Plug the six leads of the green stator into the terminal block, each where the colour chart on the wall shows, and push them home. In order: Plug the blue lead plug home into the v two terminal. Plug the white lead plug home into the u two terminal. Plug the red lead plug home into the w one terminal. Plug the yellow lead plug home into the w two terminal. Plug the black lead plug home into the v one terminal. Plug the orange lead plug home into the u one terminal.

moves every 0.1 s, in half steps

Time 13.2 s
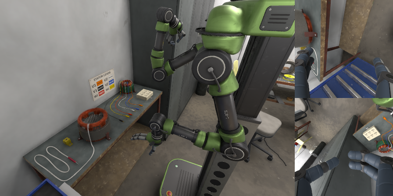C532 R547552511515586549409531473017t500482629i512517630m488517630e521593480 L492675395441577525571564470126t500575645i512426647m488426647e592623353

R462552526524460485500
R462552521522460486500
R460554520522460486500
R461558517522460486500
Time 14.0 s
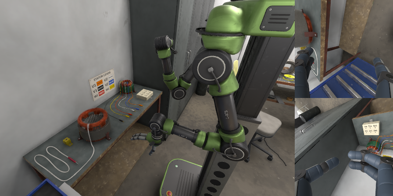C532 R532572518499568573437557447017t500482629i512517630m488517630e554622469 L492675395441577525571564470126t500575645i512426647m488426647e592623353

R468568508518460484500
R470570509520460483500
R472572508520462483500
R475574509519460481500
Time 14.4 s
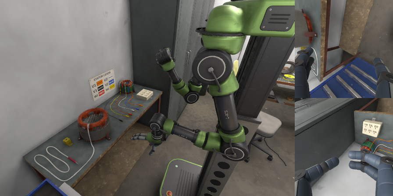C532 R526585520488559580458570442017t500482629i512517630m488517630e576630469 L492675395441577525571564470126t500575645i512426647m488426647e592623353

R476574508519460481500
R477574509519460481500
R480574510517460482500
R482574509516460481500
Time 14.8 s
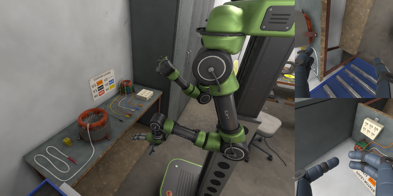C532 R521598522475552581481580443017t500482629i512517630m488517630e599632471 L492675395441577525571564470126t500575645i512426647m488426647e592623353

R481574507516460481500
R482576504514460482500
R482576502514458482500
R482574497513458483500
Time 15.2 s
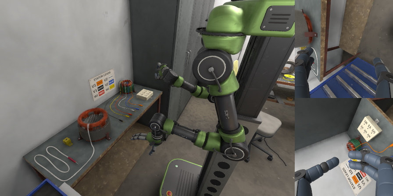C532 R517611522461549578504586449017t500482629i512517630m488517630e618630471 L492675395441577525571564470126t500575645i512426647m488426647e592623353

R480574494513458483500
R478572490513458483500
R477572486510456482500
R474570481510456482500
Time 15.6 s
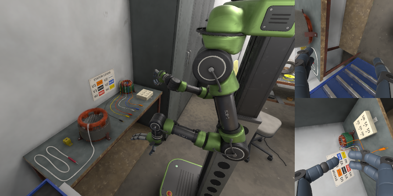C532 R513624520447548570526587459017t500482629i512517630m488517630e631626469 L492675395441577525571564470126t500575645i512426647m488426647e592623353

R475570478508456483500
R473568475507456481500
R470568471507456481500
R467564469507456481500
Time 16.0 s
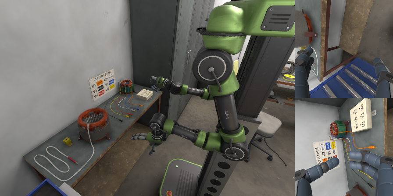C532 R508636516436552557545585473017t500482629i512517630m488517630e636624464 L492675395441577525571564470126t500575645i512426647m488426647e592623353

R466564467507456481500
R466562467506456480500
R465560466506456480500
R466560467506458480500
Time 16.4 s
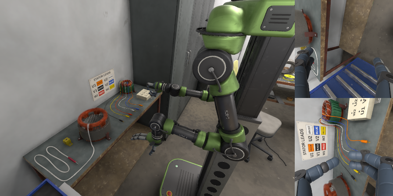C532 R501648509430558541560580491017t500482629i512517630m488517630e634624460 L492675395441577525571564470126t500575645i512426647m488426647e592623353

R465558470506458480500
R464556473506458480500
R465554477505458478500
R465554482505458478500
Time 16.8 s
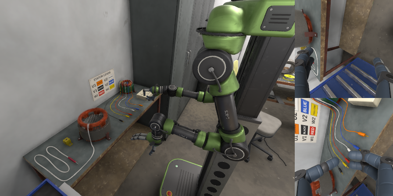C532 R495658504429565526569571510017t500482629i512517630m488517630e627627459 L492675395441577525571564470126t500575645i512426647m488426647e592623353

R467552488506458475500
R468548494508460474500
R468544498508460474500
R470542505508462471500
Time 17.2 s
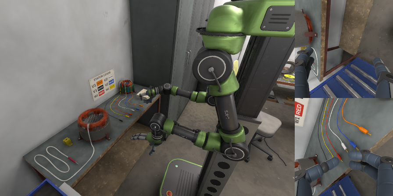C532 R489667503435575513574559531017t500482629i512517630m488517630e616630461 L492675395441577525571564470126t500575645i512426647m488426647e592623353

R473538510508462471500
R475534516508464471500
R475530520510464470500
R475524525509464469500
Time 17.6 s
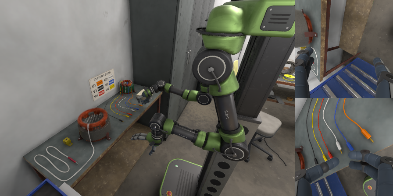C532 R484673505447585504574544551017t500482629i512517630m488517630e603632467 L492675395441577525571564470126t500575645i512426647m488426647e592623353

R475520527509466469500
R477516528508466467500
R476514526508466467500
R479510523508466467500
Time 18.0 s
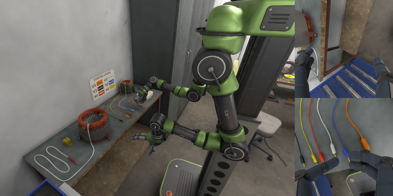C532 R480677510464593499568527568017t500482629i512517630m488517630e588632477 L492675395441577525571564470126t500575645i512426647m488426647e592623353

R479506520508466467500
R481506512508466467500
R483506506506466468500
R485510495504468469500
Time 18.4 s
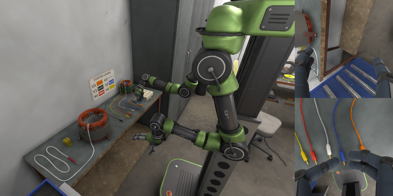C532 R477679512484599498556511582017t500482629i512517630m488517630e573628485 L492675395441577525571564470126t500575645i512426647m488426647e592623353

R490512487504470472500
R495512484502474477500
R498508485501480483500
R501504490499488491500
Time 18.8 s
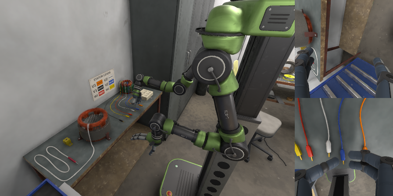C532 R476681510498600498544503590017t500482629i512517630m488517630e563624488 L492675395441577525571564470126t500575645i512426647m488426647e592623353

R501502494500494496500
R501500497
hold
hold
hold
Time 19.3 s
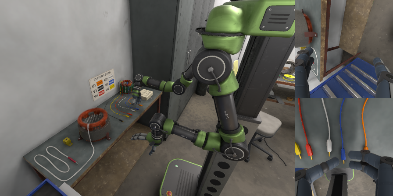C532 R476681510499600498543502590017t500482629i512517630m488517630e562624488 L492675395441577525571564470126t500575645i512426647m488426647e592623353

R506518491
R512536485
R512548485
R507544493
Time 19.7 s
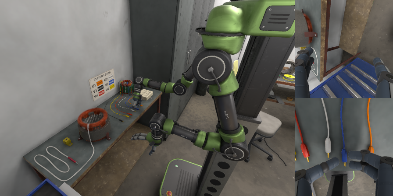C532 R478687508499600498543503590017t500482629i512517630m488517630e563624488 L492675395441577525571564470126t500575645i512426647m488426647e592623353

R503536498
R502528499
R502520499
R502514499
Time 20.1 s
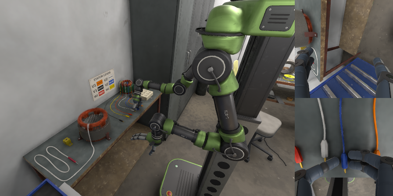C532 R478692508499600498543503590017t500482629i512517630m488517630e563624488 L492675395441577525571564470126t500575645i512426647m488426647e592623353

hold
hold
R503502501
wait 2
Rt500504500i500495500m500495500
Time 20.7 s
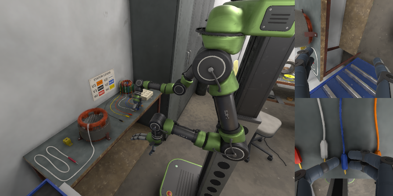C532 R478693508499600498543503590017t500482629i512517630m488517630e563624488 L492675395441577525571564470126t500575645i512426647m488426647e592623353

hold
Rt500504500i500495500m500495500
Rt500504501i500495500m500495500
Rt500499501i500495500m500495500
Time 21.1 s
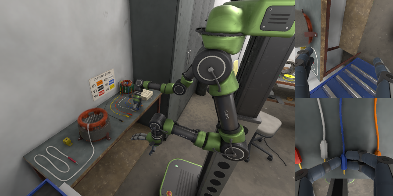C532 R478693508499600498543503590008t500486629i512512631m488512631e563624488 L492675395441577525571564470126t500575645i512426647m488426647e592623353

Rt500501499i500499499m500499499
Rt500504497i500497498m500497498
Rt500508495i500495496m500495496
Rt500509495
Ri500494497m500494497
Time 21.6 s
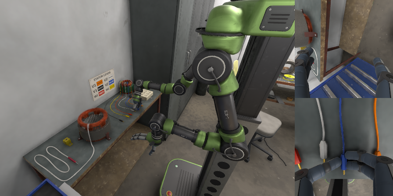C532 R478693508499600498543503590006t500487628i512511630m488511630e563624488 L492675395441577525571564470126t500575645i512426647m488426647e592623353

hold
hold
R503486501
R502472503
R504460507505502508500
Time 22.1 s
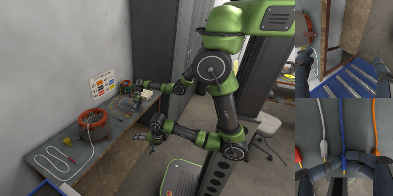C532 R478691508499600498543503590006t500487628i512511630m488511630e563624488 L492675395441577525571564470126t500575645i512426647m488426647e592623353

R507454512513504518500
R513452520522508524500
R516448533526508531500
R519448542527508533500
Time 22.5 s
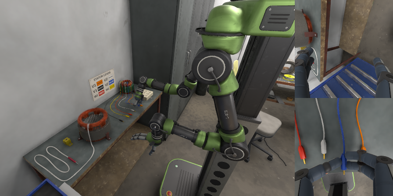C532 R479683512486599509546499589006t500487628i512511630m488511630e572628484 L492675395441577525571564470126t500575645i512426647m488426647e592623353

R522450550530508533500
R522454559530510533500
R524458565530508533500
R525464571530508533500
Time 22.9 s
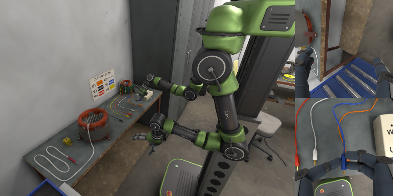C532 R482675522467591527551493586006t500488628i512511630m488511630e583631479 L492675395441577525571564470126t500575645i512426647m488426647e592623353

R527466575530508533500
R528470579529510531500
R527474582528510534500
R527480582528508534500
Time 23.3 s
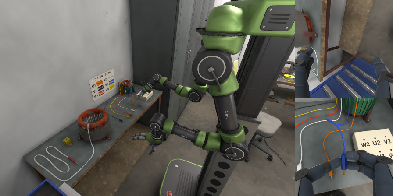C532 R486669537452576543557490581006t500488628i512511630m488511630e591632475 L492675395441577525571564470126t500575645i512426647m488426647e592623353

R526482583530508533500
R526486583530508533500
R523490582530510533500
R522496581530510533500
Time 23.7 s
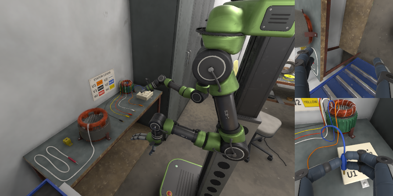C532 R490666552441556557563489576006t500488628i512511630m488511630e595632473 L492675395441577525571564470126t500575645i512426647m488426647e592623353

R520498577530510533500
R518502574530508533500
R514506569530508533500
R510510565530508533500
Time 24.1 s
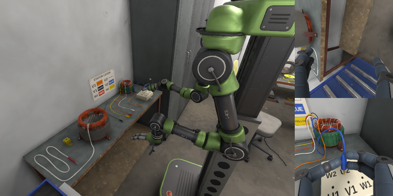C532 R492666566435532569570490571006t500488628i512511630m488511630e595632474 L492675395441577525571564470126t500575645i512426647m488426647e592623353

R507514557527510533500
R503514547525510529500
R502516537523508526500
R498516527518506517500
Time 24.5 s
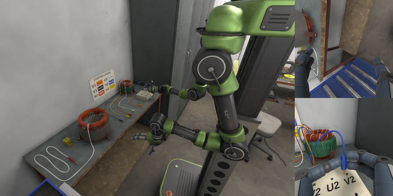C532 R493668575435509575575492566006t500488628i512511630m488511630e591632480 L492675395441577525571564470126t500575645i512426647m488426647e592623353

R497516521511504510500
R497510511
hold
hold
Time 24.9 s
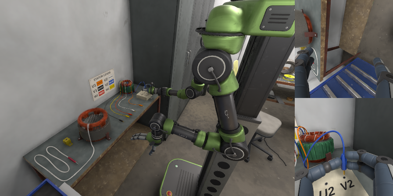C532 R492671578436503577577493564006t500488628i512511630m488511630e588631483 L492675395441577525571564470126t500575645i512426647m488426647e592623353

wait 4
R499498498
Rt500507497i500493496
hold
hold
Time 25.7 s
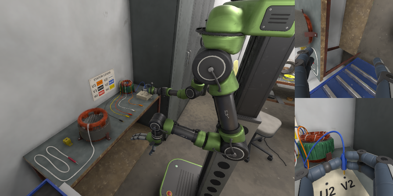C532 R492670578436503577577493564006t500487628i512510630m488511630e588631483 L492675395441577525571564470126t500575645i512426647m488426647e592623353

R500502500501500502500
R501506502
R502510503
R501510502
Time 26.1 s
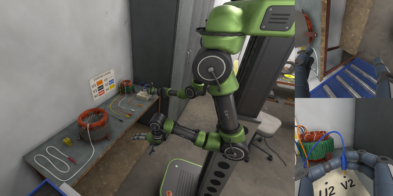C532 R492672578436502577577493564006t500487628i512510630m488511630e587631484 L492675395441577525571564470126t500575645i512426647m488426647e592623353

R502512499
R502512499
R502514499
R502512499
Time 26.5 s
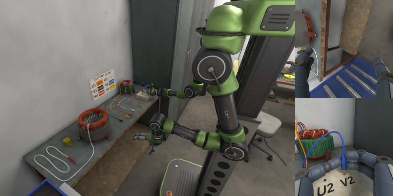C532 R492674579436502577577493564006t500488628i512510630m488511630e586631486 L492675395441577525571564470126t500575645i512426647m488426647e592623353

R502510499
hold
hold
hold
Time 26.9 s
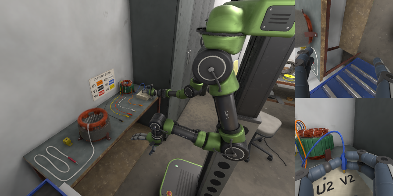C532 R492675579436502577577493564006t500488628i512510630m488511630e586630486 L492675395441577525571564470126t500575645i512426647m488426647e592623353

R502508499t500512493i500490494m500489494
R502514499t500517488i500486491m500485491
R501520497i500485491
R502522499t500517488m500485491
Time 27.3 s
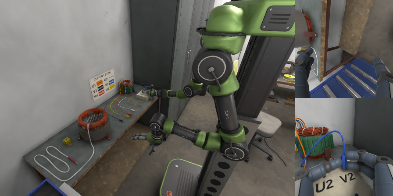C532 R492676579436502577577493564004t500489627i512510630m488510630e585630487 L492675395441577525571564470126t500575645i512426647m488426647e592623353

R501524497i500484491
R503528498497500499500
Rt500516489i500484490
R502522499t500517487i500485491
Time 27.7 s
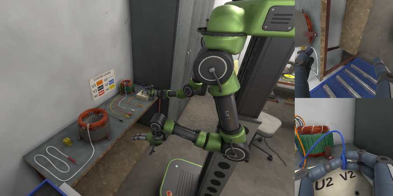C532 R492678579436503577577493564004t500489627i512510630m488510630e584630489 L493675395441577525571564471126t500575645i512426647m488426647e592623353

hold
hold
R502510496
R502502496
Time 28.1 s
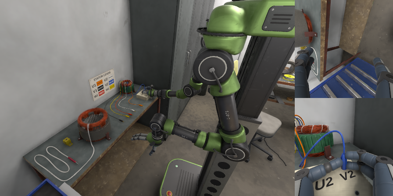C532 R492678579436504577577493564004t500489627i512510630m488510630e584630488 L493675395441577525571564471126t500575645i512426647m488426647e592623353

R502498496
R502494499
hold
hold
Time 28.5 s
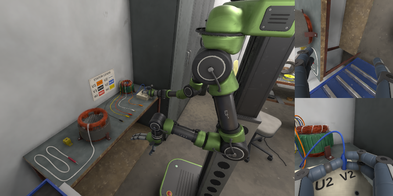C532 R492678579436504577577493564003t500490626i512510630m488510630e585630487 L492675395441577525571564470126t500575645i512426647m488426647e592623353

Rt500516489
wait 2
Rt500508495i500492496m500492496
Rt500499500i500499500m500499500
Ri500501500m500501500
Rt500498500i500503500m500503500
Rt500497500i500504500m500504500
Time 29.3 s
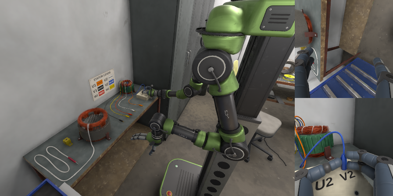C532 R492677578436503577577493564007t500488626i512512630m488512630e585630487 L492675395441577525571564470126t500575645i512426647m488426647e592623353

hold
Ri500502500
hold
R503498493t500499501i500502500m500502500
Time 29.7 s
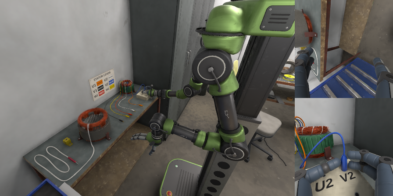C532 R492677579436503577577493564013t500485626i512515630m488515630e585630487 L492675395441577525571564470126t500575645i512426647m488426647e592623353

R508494486498500497500t500498502
R510490478492498491500
R509484469486496485500t500498502i500501500
R506484456477496479500
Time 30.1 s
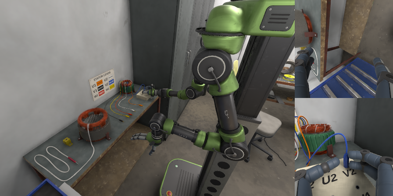C532 R493676575435511575575492566016t500483629i512516631m488517630e588631483 L492675395441577525571564470126t500575645i512426647m488426647e592623353

R501480445474496474500
R496478432470496471500t500499501
R490478424469496470500
R484482413468496468500
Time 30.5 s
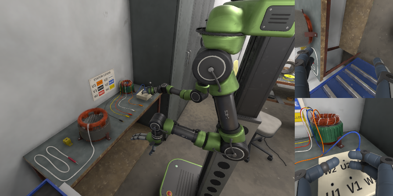C532 R492673562437536569571491569017t500482630i512517631m488517630e595632474 L492675395441577525571564470126t500575645i512426647m488426647e592623353

R479484409468496468500
R474486405468496468500
R470486403467496469500
R467490401467494469500
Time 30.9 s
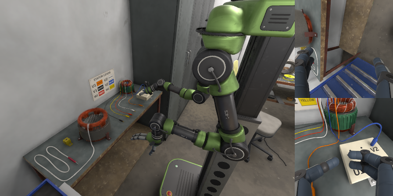C532 R487671545445560558568491573017t500482630i512517631m488517630e597632471 L492675395441577525571564470126t500575645i512426647m488426647e592623353

R463492398467494469500
R461494399468494468500
R459496400468494468500
R459500403467494466500
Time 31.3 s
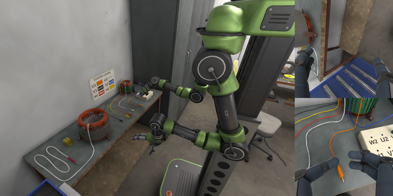C532 R480671527457579543563493577017t500482630i512517631m488517630e592632474 L492675395441577525571564470126t500575645i512426647m488426647e592623353

R459502408466496467500
R460504417466496467500
R461508423467494469500
R465514432467494469500
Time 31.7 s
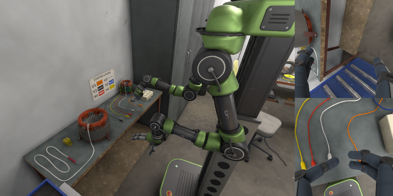C532 R473673512473593525560496580017t500482630i512517631m488517630e579630478 L492675395441577525571564470126t500575645i512426647m488426647e592623353

R467518443467494469500
R472522454469494470500
R476524468470494471500
R483524480475496475500
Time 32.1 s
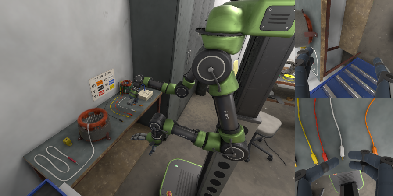C532 R468677504491599506557500582017t500482630i512517631m488517630e566626483 L492675395441577525571564470126t500575645i512426647m488426647e592623353

R489522490481496481500
R495516496488498489500
hold
R502502499497500499500
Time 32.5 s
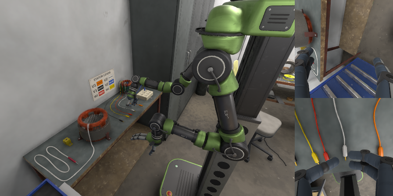C532 R467680503498600499556502583017t500482630i512517631m488517630e559623486 L492675395441577525571564470126t500575645i512426647m488426647e592623353

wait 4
R501500502
hold
hold
hold
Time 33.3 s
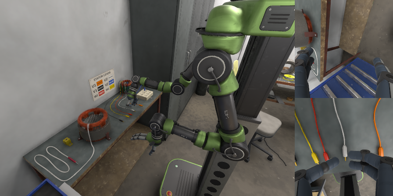C532 R467680503498600499556502583017t500482630i512517631m488517630e559623486 L492675395441577525571564470126t500575645i512426647m488426647e592623353

R503520501499500498500
R504540502
R504552502499500498500
R501548502
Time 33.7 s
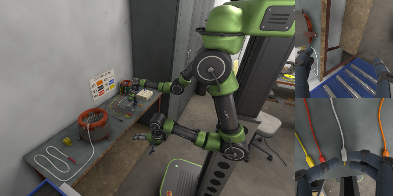C532 R468687503499600498556502583017t500482630i512517631m488517630e558622487 L492675395441577525571564470126t500575645i512426647m488426647e592623353

R501540502
R502530499
R502520499
R503514498
